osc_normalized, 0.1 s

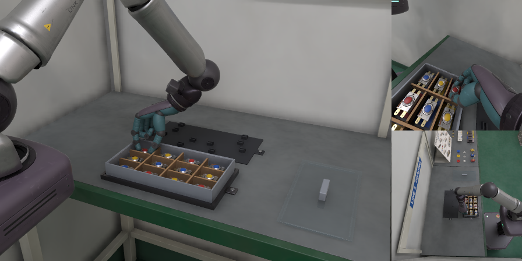R 439 -71 34, -34 7 -94, 6 100 5, 11, tips 15 29 124, 15 66 125, 6 43 74, -10 40 66, -22 39 59. Camera -325 -510 501, 84 33 -43, 37 -93 0

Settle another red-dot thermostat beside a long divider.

[0.000, 0.000, 0.000, 0.000, 0.000, 0.000, 0.89, -0.001, 0.018, -0.001, 0.001, -0.014, 0.000, 0.000, 0.000, 0.000, 0.000, 0.000, 0.000, 0.000, 0.000, 0.000]
